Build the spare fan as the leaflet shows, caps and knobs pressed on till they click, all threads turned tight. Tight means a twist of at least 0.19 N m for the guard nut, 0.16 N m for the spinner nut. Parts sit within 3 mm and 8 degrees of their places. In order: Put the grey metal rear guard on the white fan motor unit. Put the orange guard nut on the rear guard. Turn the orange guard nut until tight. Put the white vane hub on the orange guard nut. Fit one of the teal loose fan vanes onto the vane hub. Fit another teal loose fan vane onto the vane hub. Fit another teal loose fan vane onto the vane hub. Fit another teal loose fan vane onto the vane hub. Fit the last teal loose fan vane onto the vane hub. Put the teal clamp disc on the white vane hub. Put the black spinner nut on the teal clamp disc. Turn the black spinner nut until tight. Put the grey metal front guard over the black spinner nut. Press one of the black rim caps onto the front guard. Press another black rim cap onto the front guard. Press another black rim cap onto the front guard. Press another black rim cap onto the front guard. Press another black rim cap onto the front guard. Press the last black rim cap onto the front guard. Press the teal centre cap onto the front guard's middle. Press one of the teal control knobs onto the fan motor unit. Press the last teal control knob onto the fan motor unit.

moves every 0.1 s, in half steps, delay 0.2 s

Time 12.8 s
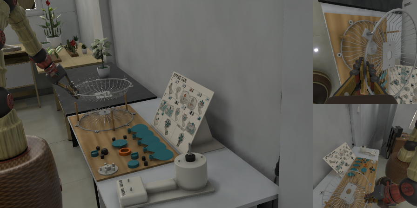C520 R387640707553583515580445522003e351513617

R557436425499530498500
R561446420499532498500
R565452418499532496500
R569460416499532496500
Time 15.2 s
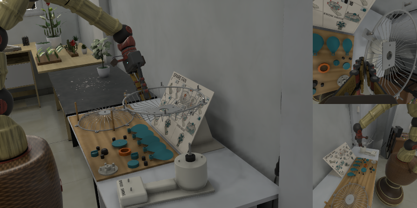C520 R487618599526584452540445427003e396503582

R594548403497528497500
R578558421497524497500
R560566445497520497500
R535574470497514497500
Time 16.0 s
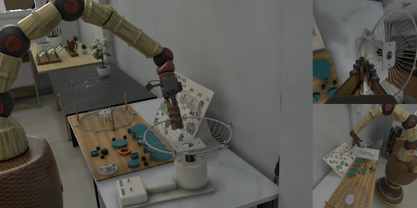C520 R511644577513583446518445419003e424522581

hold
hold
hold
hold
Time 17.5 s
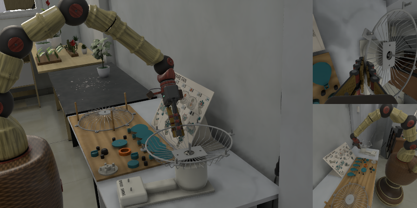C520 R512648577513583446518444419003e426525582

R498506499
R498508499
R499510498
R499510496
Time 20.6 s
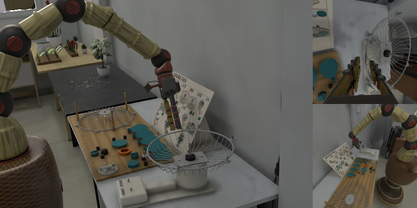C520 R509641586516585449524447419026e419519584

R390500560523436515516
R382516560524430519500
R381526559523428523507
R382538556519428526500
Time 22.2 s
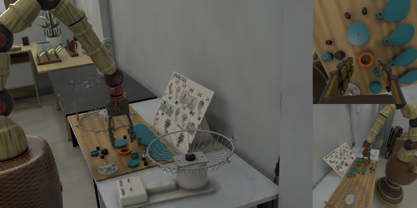C520 R451670615500600500599500511066e404512586

hold
hold
R503512497
R507528496500502500500
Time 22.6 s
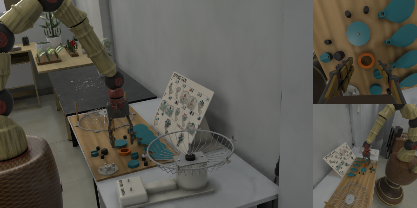C520 R451671616500600500599500511066e404512585

R505538497
R503532497
R499518496
hold
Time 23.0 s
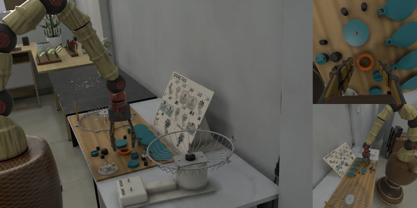C520 R452677615500600500599500510066e409516588

hold
R499496498500500500460
R499498498500500500460
R499498498500500500460
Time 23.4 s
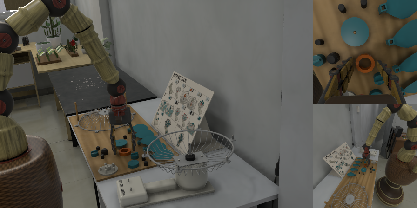C520 R452678615500600500599500510066e409517588

hold
hold
R499496498502500499460
R499496498502500499460
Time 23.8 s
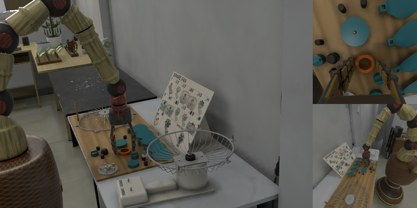C520 R452679615500600500599500510058e409517588

R499496498500500500490
R498496499500500500490
R498498499500500500490
hold
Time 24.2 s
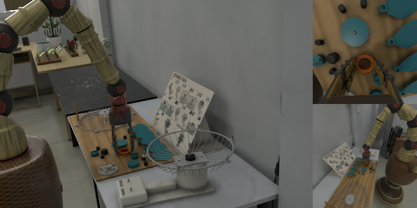C520 R452678615500600500599500510053e409517588

R499496498
hold
hold
hold
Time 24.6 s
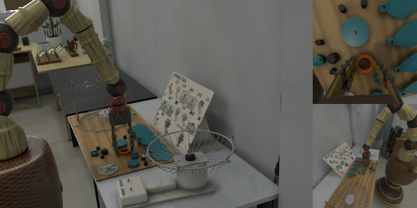C520 R452678615500600500599500510052e409517588

hold
R499478498500498500500
R499456496500494500500
R504432493500488500500
R505426488500484500500
R509436487500484500500
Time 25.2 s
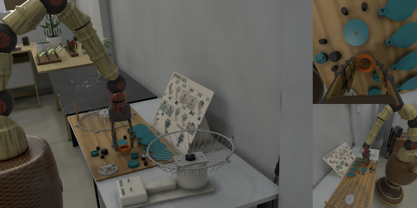C520 R452671615500600500599500515052e405512585

R510450485500486500500
R520444476500484500500
R532424465500478500500
R550406445500470500500
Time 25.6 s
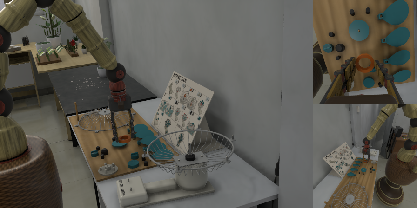C520 R455660612500600500597499525052e400506580

R561404428498466501500
R575410418498464501500
R582422412498464501500
R587434407500464500500
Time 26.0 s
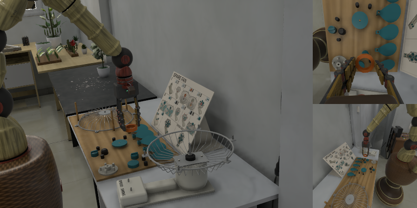C520 R467641599500600501589500547052e396500569

R590440402499464498500
R591450399498462499500
R593458399498462499500
R594468396498464499500
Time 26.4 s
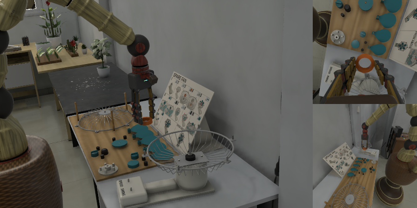C520 R485629580499600501574500568052e401499562

R596478396499464498500
R598490395499464498500
R594504396499464498500
R585520407499466496500
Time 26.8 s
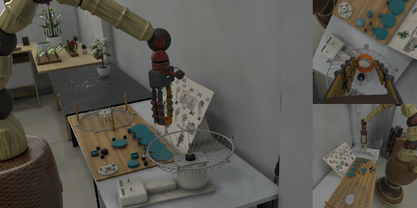C520 R502625562499600501557500582052e409503556

R567534424499472496500
R543540453497480497500
R522538475497486497500
R509548494498490499500
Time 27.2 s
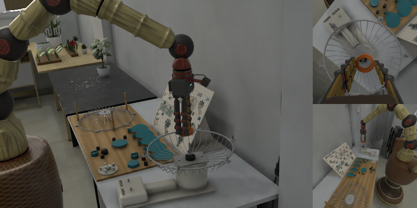C520 R519631544499600501536499593052e425513548

R501560498499494498500
R500562500
R498550501
R496526501
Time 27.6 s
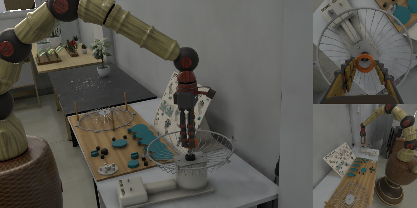C520 R520643542500600500531500595052e430519547

Re517506502
hold
hold
hold
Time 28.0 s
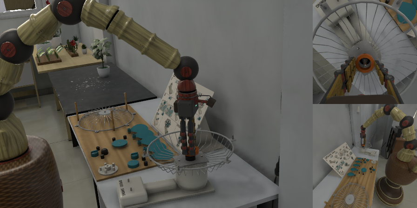C520 R520646542500600500531500595052e431519547

hold
hold
R497494503
hold
R497496503
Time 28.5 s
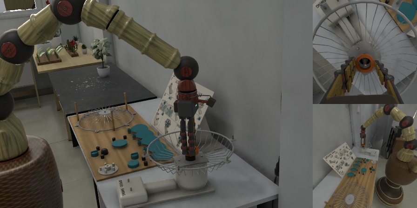C520 R520646542500600500531500595052e431519547

hold
hold
hold
R496498501
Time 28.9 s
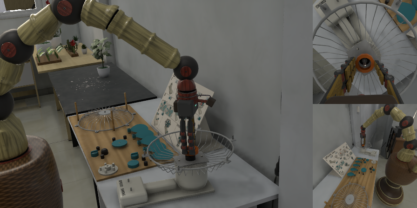C520 R520646543500600500531500595052e431519547

R496502501
R494504502
R494506502
R496506501
R496506501
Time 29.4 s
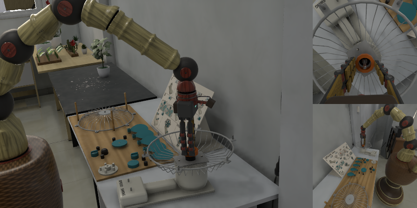C520 R519648543500600500531500595052e431520547

R496506501
R496506501
R496506501
R498506501
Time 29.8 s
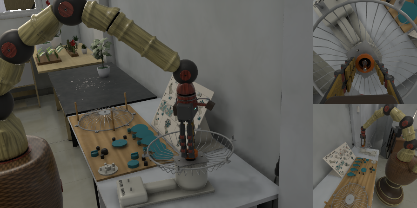C520 R519650543500600500531500595052e432521547

R498504501
hold
R496498501500498500500
hold
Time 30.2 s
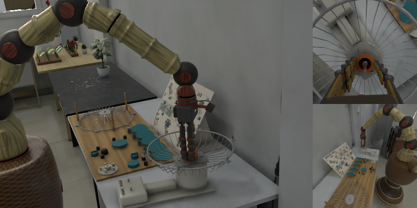C520 R519651543500600500532500595051e432521547

hold
R496498501500548500500
R496498501500598500500
R498498501501624502500
R498500501501626502500
R498500501501626502500
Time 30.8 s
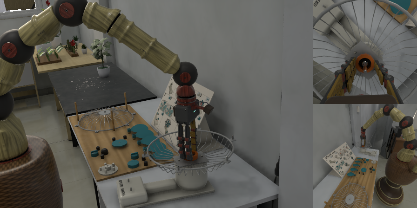C520 R519651543500600500560500580051e432521547

R498498501500626500490
R498498501500626500500
R498500501501628502500
R498500501501628502500
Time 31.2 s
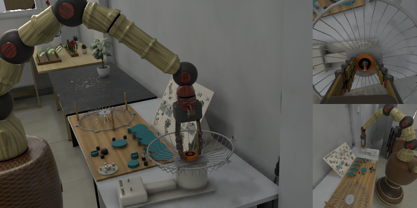C520 R519651543500600500600500494051e432521547

R498498501501626502500
R500498500501626502500
R500498500501628502500
R500498500502628501500
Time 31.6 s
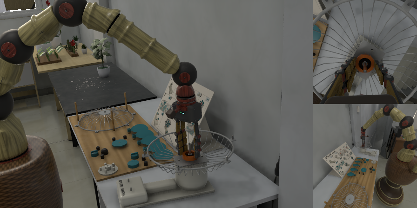C520 R519651543501600500558499418051e432521547

R500498500502626499500
R500498500502626499500
R500498500502628499500
R499498498502628499500
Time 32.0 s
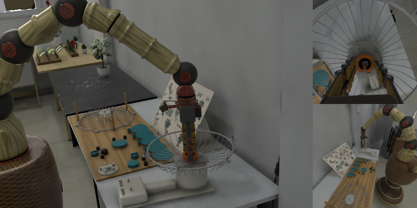C520 R519651543500600499484499401051e432522548

R499498498502626499500
R499498498502626499500
R498498499500626500500
R498498499500628500500
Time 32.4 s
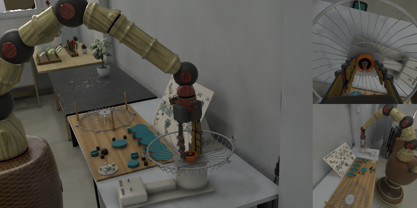C520 R519651543499600499408499460051e432522547

R498500499500628500500
R498498499500628500500
R498498499500626500500
R498498499500626500500
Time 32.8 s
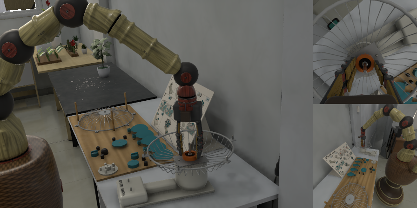C520 R519651543499600500412499547051e432522547

R498498499500618500500
R498498499500578500500
R498498499500532500500
hold
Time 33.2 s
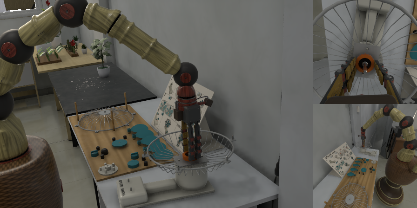C520 R519651543500600500476500597051e432522547

hold
R496498501500500500511
hold
hold
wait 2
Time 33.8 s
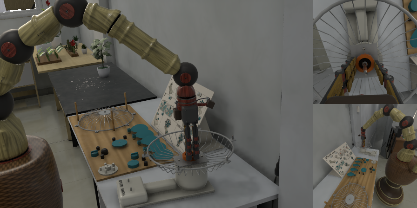C520 R519651543500600500482500598051e432522547

R498498501
hold
hold
R498494501500490500500
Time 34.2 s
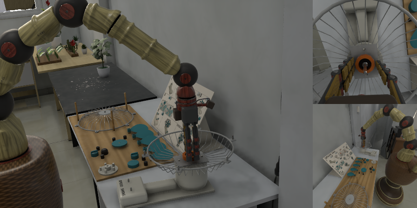C520 R519652543500600500482500598062e432522547

R498494501500450500500
R498494501499406498500
R498496501499380498500
R496496501499374498500
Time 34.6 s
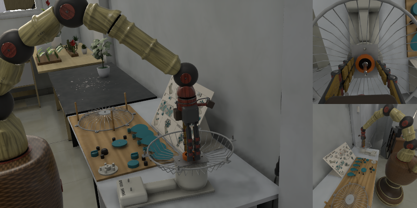C520 R519652543500600500469499595062e432522547

R496496501500374500500
R498496501500374500500
R498496501500374500500
R498496501499374498500
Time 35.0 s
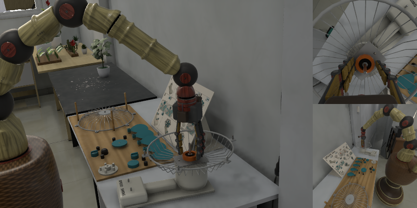C520 R519652543500600500408500539062e432522547

R497496503499374498500
R497496503499374498500
R498498501500374500500
R498496501500374500500
